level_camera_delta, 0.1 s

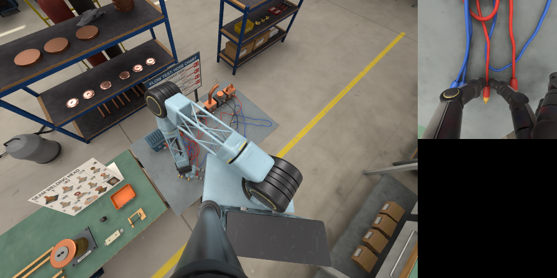R -154 1156 176, 0 100 0, 98 0 -18, 1, tips 0 -14 177, 30 125 157, 0 11 179, -30 125 157. Base. Head 5 68. Camera 1181, 0 92 38, 100 0 0

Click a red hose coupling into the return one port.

R502504499500500499499t500508496i500498502m500487494r500499501 B500500500 E499500
